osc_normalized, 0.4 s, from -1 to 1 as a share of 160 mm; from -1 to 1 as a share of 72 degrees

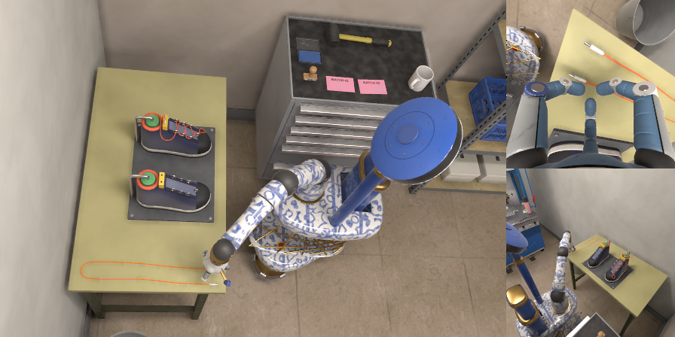R 476 421 42, 8 0 -100, 100 1 8, 19, tips 0 -18 133, 15 9 133, -15 9 132. Base. Camera 627 930 1962, -14 -44 -89, -99 -2 17

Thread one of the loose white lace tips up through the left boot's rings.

[0.000, 0.000, 0.000, 0.000, 0.000, 0.000, 0.77, 0.000, 0.056, 0.044, 0.000, 0.000, 0.000, 0.000, 0.000, 0.000, 0.000, 0.000, 0.000]
